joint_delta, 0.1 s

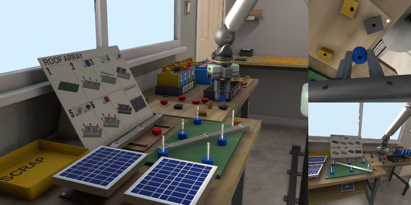R joints 86 25 13 126 -12 30 -104, 149 -390 895, 0 -1 -100, -65 76 0, 26. Torso joints 533. Base. Camera 1380 -127 1197, -88 -39 -26, -40 91 -1

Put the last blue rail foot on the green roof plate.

R435485517502502515549490
